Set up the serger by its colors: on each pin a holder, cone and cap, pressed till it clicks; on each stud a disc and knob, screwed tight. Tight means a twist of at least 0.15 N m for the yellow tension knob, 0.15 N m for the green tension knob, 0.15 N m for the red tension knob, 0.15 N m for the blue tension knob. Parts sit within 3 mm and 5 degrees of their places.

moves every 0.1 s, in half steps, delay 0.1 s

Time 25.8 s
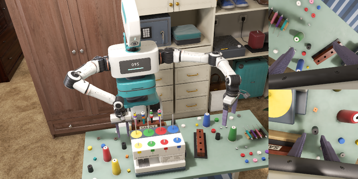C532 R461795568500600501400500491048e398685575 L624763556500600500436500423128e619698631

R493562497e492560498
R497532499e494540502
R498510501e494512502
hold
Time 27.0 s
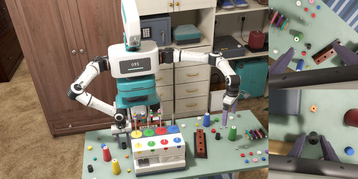C532 R459815567500600500400500490048e399704574 L624763556500600500436500423128e619698631

R500498500500500500477
hold
R500500500
hold
hold
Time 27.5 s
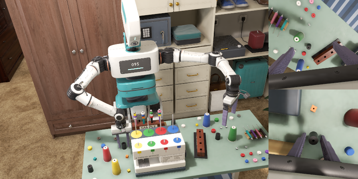C532 R459815567500600500400500490040e399704574 L624763556500600500436500423128e619698631

hold
hold
R500500500500500500492
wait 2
R500476500
R500450500
R500424500
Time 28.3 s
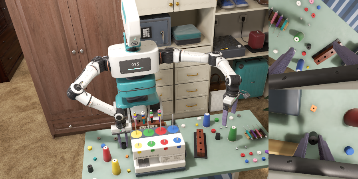C532 R459813567500600500400500490030e398703574 L624763556500600500436500423128e619698631

R500406500
R500398500e478436514
R500398500e482436516
R502400499
